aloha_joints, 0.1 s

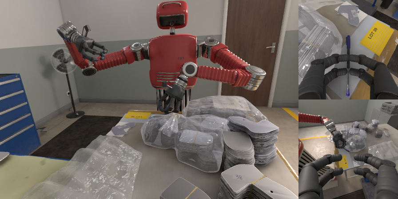R joints 61 62 -19 99 121 -90 52, 484 -293 305, 20 81 -55, 97 -23 2, 25, tips 18 -20 131, 18 20 131, -18 20 131, -18 -20 131. L joints 68 34 -71 117 -121 71 -66, 500 -1 31, 34 -46 -82, -81 -59 0, 0, tips 18 7 131, 18 -5 131, -18 -9 130, -18 10 130. Torso joints 421. Camera 1278 123 382, -92 -23 -33, -22 97 -6
[1.184, 0.589, -1.235, 2.034, -2.118, 1.232, -1.152, 0.00, 0.018, 0.007, 0.131, 0.018, -0.005, 0.131, -0.018, -0.009, 0.130, -0.018, 0.010, 0.130, 1.066, 1.088, -0.327, 1.723, 2.108, -1.576, 0.913, 0.19, 0.018, -0.020, 0.131, 0.018, 0.020, 0.131, -0.018, 0.020, 0.131, -0.018, -0.020, 0.131, 0.421]

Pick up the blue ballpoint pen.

[1.186, 0.589, -1.234, 2.033, -2.115, 1.233, -1.153, 0.00, 0.018, 0.004, 0.129, 0.018, -0.002, 0.128, -0.018, -0.006, 0.128, -0.018, 0.007, 0.128, 1.067, 1.088, -0.327, 1.724, 2.108, -1.576, 0.914, 0.19, 0.018, -0.020, 0.131, 0.018, 0.020, 0.131, -0.018, 0.020, 0.131, -0.018, -0.020, 0.131, 0.421]
